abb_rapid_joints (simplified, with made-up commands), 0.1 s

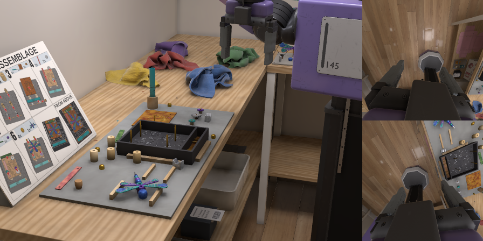R joints 152 54 57 121 -15 -111 93, 375 -196 298, 0 0 -100, 0 -100 0, 94. L joints 152 43 48 94 -10 -116 75, 476 249 348, 0 0 -100, 0 -100 0, 94. Torso joints 684. Base. Camera 1477 252 597, -81 -45 -36, -49 87 1
T_ROB_R: MoveAbsJ [152.1,53.7,56.7,121.1,-15.4,-111.1,93.2], v10, fine, tool0;
T_ROB_R: g_MoveTo 94.0;
T_ROB_L: MoveAbsJ [151.8,42.7,47.8,94.0,-10.2,-116.0,75.0], v10, fine, tool0;
T_ROB_L: g_MoveTo 94.0;
Set_torso [684.4];
Set_base [0.0,0.0,0.0];

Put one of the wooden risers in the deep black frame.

T_ROB_R: MoveAbsJ [151.6,53.6,56.5,120.5,-15.7,-111.1,92.7], v30, fine, tool0;
T_ROB_L: MoveAbsJ [150.9,42.0,47.9,93.0,-10.3,-115.8,74.6], v40, fine, tool0;
Set_base [8.1,0.0,0.0];
